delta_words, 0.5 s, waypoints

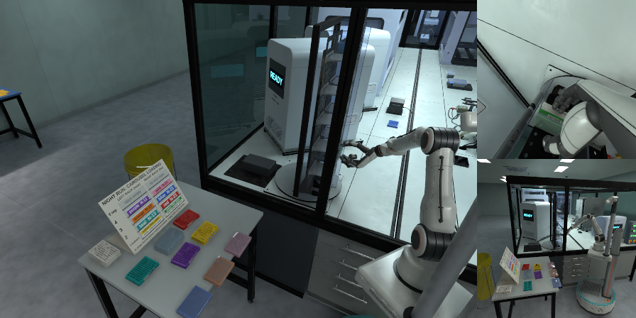R 619 847 1432, -72 1 70, 0 100 -1, 68, tips 21 22 177, 34 111 178, 9 111 178, -14 57 94, -30 56 84. Base. Camera 1094, 0 53 85, 100 1 0

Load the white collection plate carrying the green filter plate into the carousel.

R right 1 near 3 open 1t500499500i500501500m500500500r500500499l500500500 B500500500
